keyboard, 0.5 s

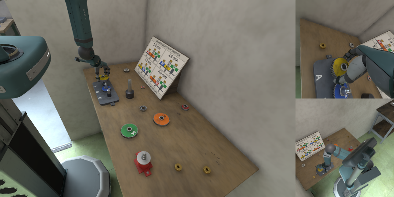R -258 495 793, 0 100 1, 39 0 92, 67, tips 15 5 125, 24 87 125, 6 87 125. Base. Camera 571, 5 64 77, 100 -8 0

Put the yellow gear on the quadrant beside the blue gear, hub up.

> f31 q1 x15
